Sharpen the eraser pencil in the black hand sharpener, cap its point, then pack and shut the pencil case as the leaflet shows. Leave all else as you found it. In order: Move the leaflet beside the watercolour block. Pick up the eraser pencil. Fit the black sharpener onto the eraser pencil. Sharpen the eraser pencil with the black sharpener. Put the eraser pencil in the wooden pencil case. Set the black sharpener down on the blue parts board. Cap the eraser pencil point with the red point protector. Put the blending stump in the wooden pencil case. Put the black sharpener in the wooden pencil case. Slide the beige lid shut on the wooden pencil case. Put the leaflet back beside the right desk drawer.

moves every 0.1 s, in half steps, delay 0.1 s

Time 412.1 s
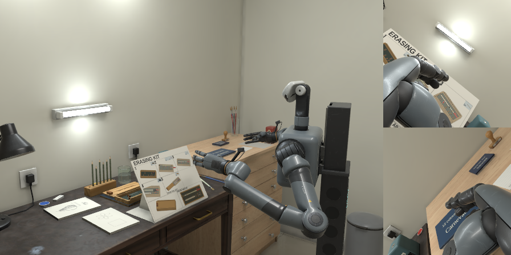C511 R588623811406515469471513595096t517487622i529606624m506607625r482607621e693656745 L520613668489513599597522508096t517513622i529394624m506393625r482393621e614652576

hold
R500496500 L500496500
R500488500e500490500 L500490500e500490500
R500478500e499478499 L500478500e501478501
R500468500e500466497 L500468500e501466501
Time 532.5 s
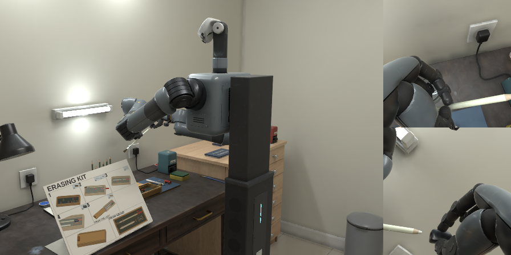C511 R446595771451570552444429543002t517532623i524558625m506545563r486543557e569604726 L428611752556582514577455454000t516462608i524448610m506456568r487459560e434575644

R499500494502502499500
R497502488506506499500 Lt505485492m500500499r500499499
R494502483508508499500 Lt506484491i499517486
R494502481508508499500
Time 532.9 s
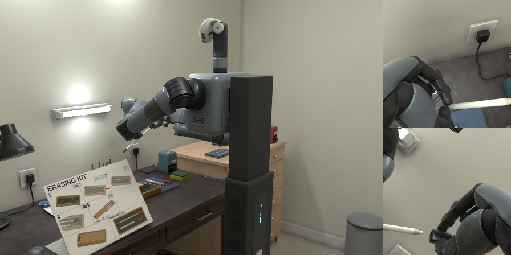C511 R446595770452569554444428542002t517532623i524558625m506545563r486543557e568605725 L428611752556582514577455455000t516462607i524449610m506456567r487458559e434575644

R497500488 Lt506485492i499516487
hold
R502500499 Lt506484491i499517486
hold
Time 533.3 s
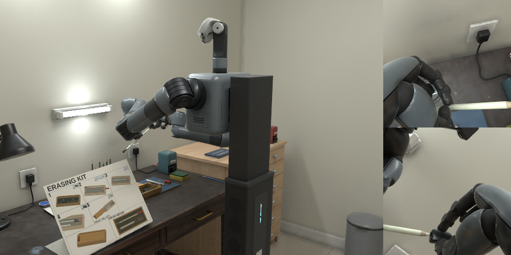C511 R445595767454567558445427542002t517532623i524558625m506545563r486543557e566606722 L428611752556582514577455455000t515462607i524449609m506456566r487458559e434575644

hold
L499500498497498499500t506483491i499518485m500499499r500500499
L500500500493492499500m500499498
L500498500493492499500t506484491i499517486r500500498
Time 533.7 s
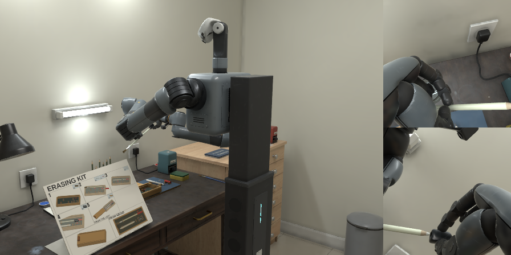C511 R445595767454567558445427542002t517532623i524558625m506545563r486543557e566606722 L428611752556582514577455455000t515462607i524449609m506456566r487458559e434575644

Lt506487493i499514488
R500500500 L500500500t505490496i499512491r500499500
Lt505493497i499509493m500501501r500500501
Lt504496498i499506495m500501502r500501502
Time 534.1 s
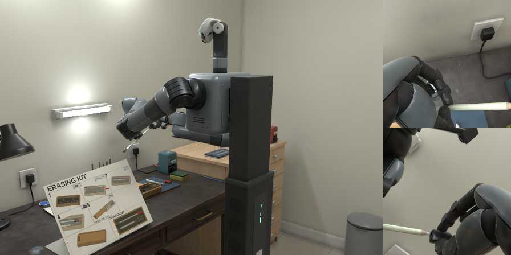C511 R445595768454568558445427542002t517532623i524558625m506545563r486543557e566606722 L428611752556582513578453460000t515462607i524449609m506455564r486458557e434575646

R506498508 L502504490499498503500t504497499i500505496m500501504r500501503
R516496521 L506510475497496508500r500501503
R527494532501500502500e526490515 L515524456495494513500t503495498
R533492540e532488518 L525542438495494518500i500506496
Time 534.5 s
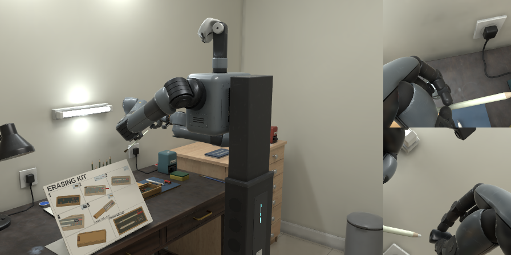C511 R447595770454568558445427542002t517532623i524558625m506545563r486543557e568605723 L428612750553583513580455461000t517463608i524448609m506456568r487459560e434576643

R537494543e532488518 L530554425493492518500t502494497i499507495
R537492543 L533556422491492519500t502493497m500500499r500500499e504530435
R531492539 L534556424491492519500i500508494e505524438
R525496531 L533558426491492519500t503492496i499509494m500499498r500499498
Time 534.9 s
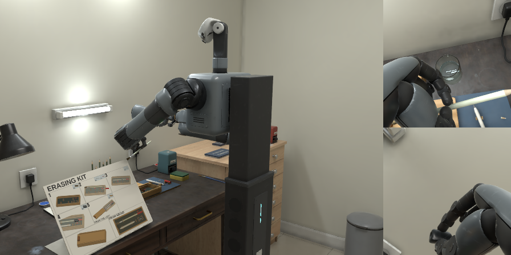C511 R454593779454567558446427542002t517532623i524558625m506545563r486543557e575603727 L434623735540591512588465468000t517464608i524448609m506456568r487459561e434583630

R514498518 L537558431491492519500t503491496m500499498
R505498506 L544558432493494518500i499510493m500500498r500499498
L550556436492494517500t503490495m500500498
L555556441492492517500
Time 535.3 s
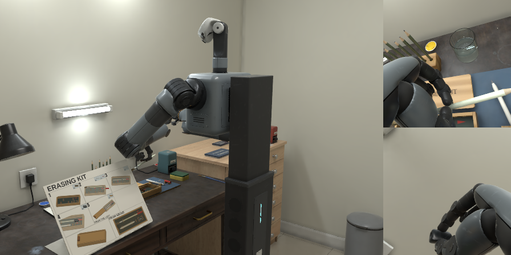C511 R457593783454567558446427541002t517532623i524558625m506545563r486543557e578601728 L442635719526596509594477475000t517464608i524448609m506455566r487458559e438589618

L560556449494494516500e525522482
L567558453493494514500e527522488
L569556454493494514500m500500499r500499499e534526493
L572556455493494514500e539528498
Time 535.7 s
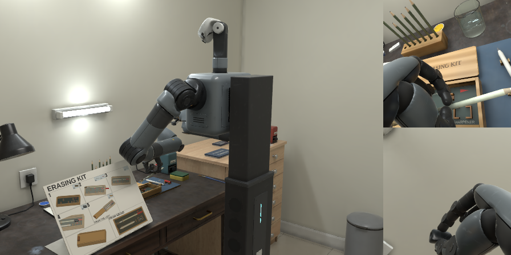C511 R457592783454567558446427542002t517532623i524558625m506545563r486543557e578601728 L454648707514599505598488482000t517463608i524448609m506455565r487458558e444594613

L573556457493494514500e542528501
L571556457495494513500e545528502
L555552467496496511500e538522503
L536550477497498508500e530516504
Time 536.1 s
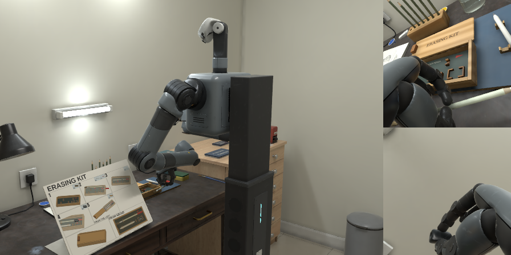C511 R457592783454567558446427542002t517532623i524558625m506545563r486543557e578601728 L469661697503600501599497487000t517463608i524448609m506455564r486457557e453600613

L517542490e520508504
L505530498e509504505
L500516500
hold
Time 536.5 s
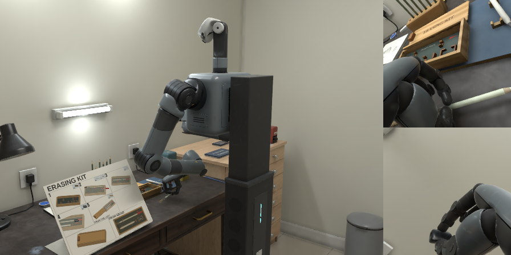C511 R457592783454567558446427542002t517532623i524558625m506545563r486543557e578601728 L474670694499600500599501488000t517463608i524448609m506455564r486457557e458603614

hold
hold
L500502500
L500506500
L500508500
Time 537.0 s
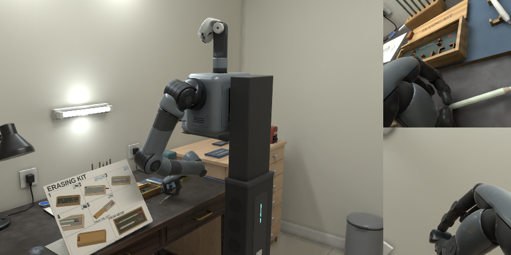C511 R457592783454567558446427542002t517532623i524558625m506545563r486543557e578601728 L474671694499600500599501488000t517463608i524448610m506455564r486457557e458603614

L500510500
L500510500
L500510500
L500510500
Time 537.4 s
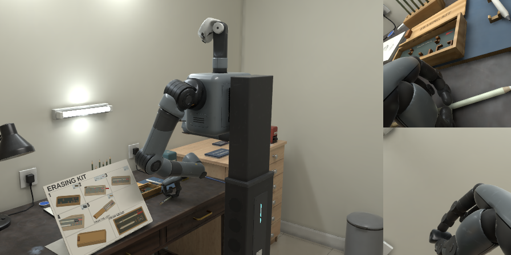C511 R457592783454567558446427542002t517532623i524558625m506545563r486543557e578601728 L474673694499600500599501488000t517463608i524448610m506455564r486457557e458603614

L500500500
hold
hold
hold
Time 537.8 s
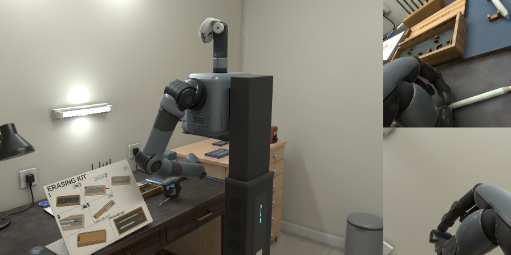C511 R457592783454567558446427542002t517532623i524558625m506545563r486543557e578601728 L474673694499600500599501488000t517463607i524448610m506455564r486457557e458603614

hold
hold
L502500499
Lt502493497i499508494
Lt501498499i500503498
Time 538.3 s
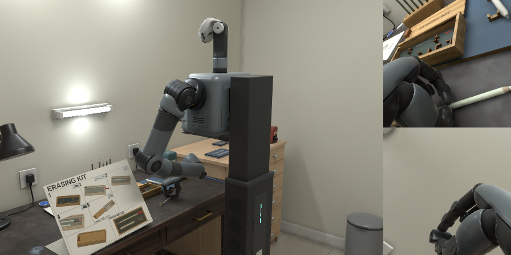C511 R457592783454567558446427542002t517532623i524558625m506545563r486543557e578601728 L474673694499600500599501488000t517463607i524448610m506455564r486457557e458603614

Rt503515495i499486494 L500498500t500501500i500499500
Lt500502500
Lt500502500i500498500
Lt500503500i500497500
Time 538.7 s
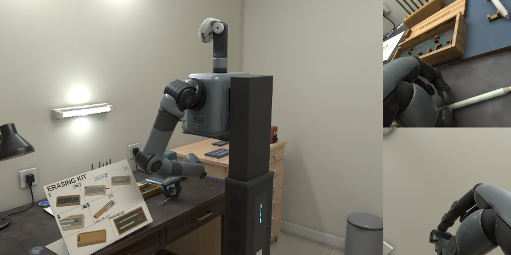C511 R457592783454567558446427542002t517533623i524558625m506545563r486543557e578601728 L474673694499600500599501488000t516465608i524447610m506455564r486457557e458603614

Lt501505500i501493500m500500502r500501501
Lt500509501i501489500m500501506r500501505
Lt501505500i501492499m500501507r500501505
Lm500500507r500501505
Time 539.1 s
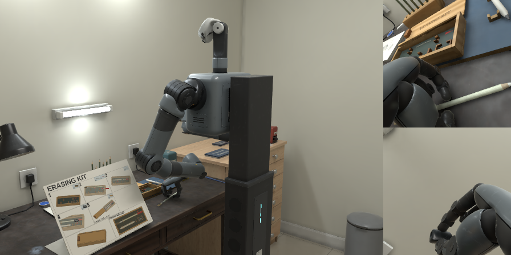C511 R457592783454567558446427542002t517533623i524558625m506545563r486543557e578601728 L474673694499600500599501488009t517472608i525438610m506456568r487458560e458603614

Lm500500505r500501504
Lr500501504
Lm500500502r500501503
hold
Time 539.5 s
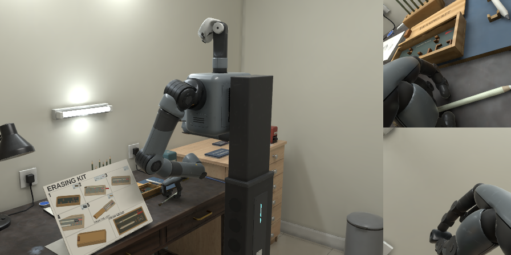C511 R457592783454567558446427542002t517533623i524558625m506545563r486543557e578601728 L474673694499600500599501488010t517472608i526436609m506457574r487459565e458603614

hold
hold
hold
hold
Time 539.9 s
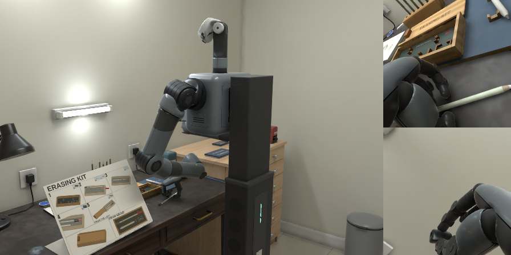C511 R457592783454567558446427542002t517533623i524558625m506545563r486543557e578601728 L474673694499600500599501488010t517472608i526436609m506456575r487460566e458603614

hold
hold
hold
hold
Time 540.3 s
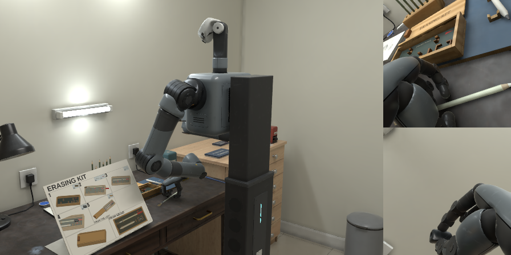C511 R457592783454567558446427542002t517533623i524558625m506545563r486543557e578601728 L474673694499600500599501488010t517472608i526436609m506456575r487460566e458603614

hold
hold
hold
hold
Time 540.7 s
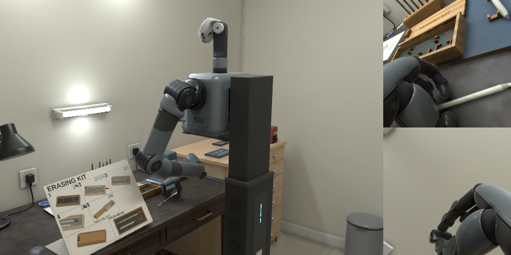C511 R457592783454567558446427542002t517533623i524558625m506545563r486543557e578601728 L474673694499600500599501488010t517472608i526436609m506456575r487460566e458603614

hold
hold
hold
hold
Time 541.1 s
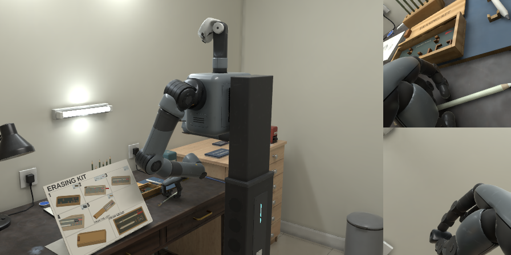C511 R457592783454567558446427542002t517533623i524558625m506545563r486543557e578601728 L474673694499600500599501488010t517472608i526436609m506456575r487460566e458603614

hold
hold
L499500498505502498500
L499500498513504494500
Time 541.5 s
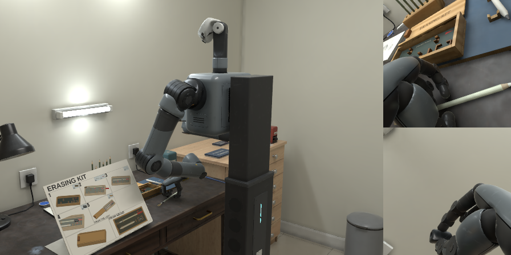C511 R457592783454567558446427542002t517533623i524558625m506545563r486543557e578601728 L474673694500600500599501488010t517472608i526436609m506456575r487460566e458603614

L497498499521506493500
L497498499526508490500
L499498498526510489500
L497498499526510489500
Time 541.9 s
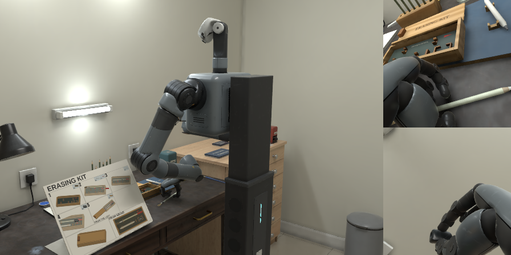C511 R457592783454567558446427541002t517533623i524558625m506545563r486543557e578601728 L474673694506599516598497482010t517472608i526436609m506456575r487460566e455601607

L497498499528508490500e476480465
L497500499526508490500
L498500501520506491500
L499500498515504493500
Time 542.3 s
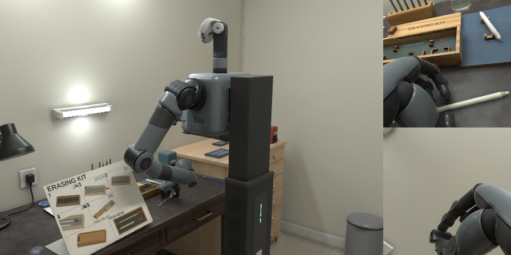C511 R457592783454567558446427542002t517533623i524558625m506545563r486543557e578601728 L474672695515593534597494475010t517472608i526436609m506456575r487460566e450597600

hold
L500500500504502498500
hold
L498500501500500500500
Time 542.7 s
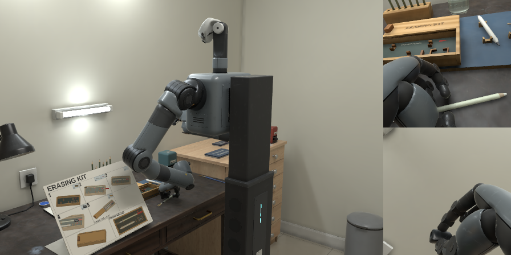C511 R457592783454567558446427542002t517533623i524558625m506545563r486543557e578601728 L474672695518591538596493473010t517472608i526436609m506456575r487460566e449596597

hold
L500504500
L502508499
L502510499
